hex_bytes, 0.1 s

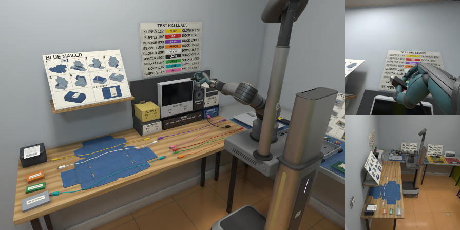R 127 351 1367, -93 29 23, -10 -79 61, 3, tips 16 27 90, 15 47 91, 5 38 53. Base. Camera 753, 0 40 92, 100 1 0

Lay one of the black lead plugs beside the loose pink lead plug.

82C72D8D282E7CF7F2FFF800800800800800800800800800800800800
